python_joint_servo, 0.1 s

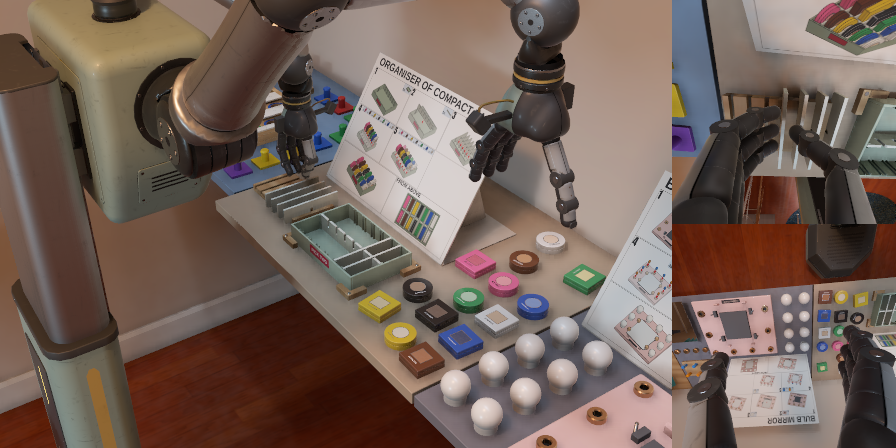R joints 3 137 -4 107 -73 45 21, 390 -501 425, 0 0 -100, 0 100 0, 126, tips 0 -75 145, 23 74 147, 0 74 147, -23 74 147. L joints 98 47 -122 107 -61 -1 -121, 480 260 73, 0 -4 -100, 1 -100 4, 10, tips 0 15 145, 23 -13 146, 0 -13 147, -23 -13 147. Torso joints 781. Base. Camera -323 -1212 1020, 43 72 -55, 85 -53 -3
right.servo_j([0.054, 2.393, -0.063, 1.873, -1.275, 0.779, 0.373])
right.gripper.move(0.126)
right.move_thumb(0.000, -0.075, 0.145)
right.move_index(0.023, 0.074, 0.147)
right.move_middle(0.000, 0.074, 0.147)
right.move_ring(-0.023, 0.074, 0.147)
left.servo_j([1.704, 0.819, -2.134, 1.870, -1.068, -0.024, -2.118])
left.gripper.move(0.010)
left.move_thumb(0.000, 0.015, 0.145)
left.move_index(0.023, -0.013, 0.146)
left.move_middle(0.000, -0.013, 0.147)
left.move_ring(-0.023, -0.013, 0.147)
torso.move(0.781)
base.move(0.000, 0.000, 0.000)

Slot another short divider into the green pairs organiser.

left.servo_j([1.701, 0.818, -2.135, 1.871, -1.066, -0.028, -2.116])
left.gripper.move(0.011)
left.move_index(0.023, -0.012, 0.146)
left.move_middle(0.000, -0.012, 0.147)
left.move_ring(-0.023, -0.012, 0.147)
